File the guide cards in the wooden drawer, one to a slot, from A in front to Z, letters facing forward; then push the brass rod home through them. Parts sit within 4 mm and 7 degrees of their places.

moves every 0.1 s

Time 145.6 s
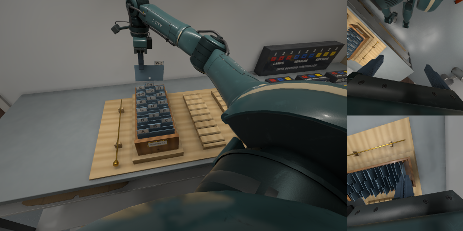C544 R464576399491600497481501598001e524541352 L420498248500600501431500428110e415473180 E454544

R495529499
R501516500
R501505500
hold
hold
R502507501
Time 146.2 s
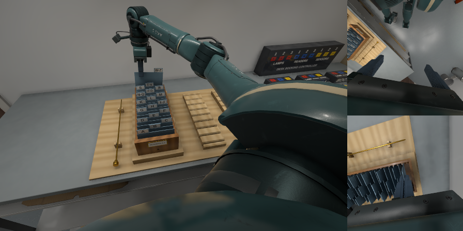C544 R463582399491600497481501598001e524545352 L420498248500600501431500428110e415473180 E454544

R504514501
R503517501
R500516500
R498520499501500497500
R497525499501500493500
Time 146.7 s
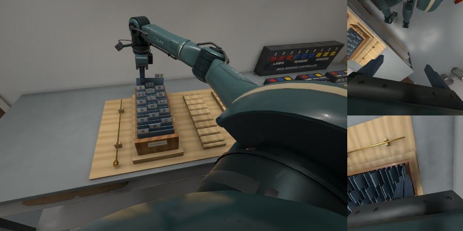C544 R464591399492600498481501598001e525548352 L420498248500600501431500428110e415473180 E454544

R497524499501500493500
R498518499501500495500
R498509499
R499503499500500499500
hold
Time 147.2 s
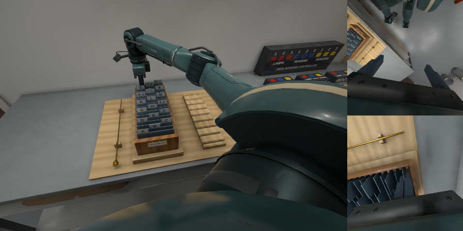C544 R463598398500600499481501598001e520550351 L420498248500600501431500428110e415473180 E454544

hold
R500500500499500500510
R500500500499500500507
R500500500500500500500
hold
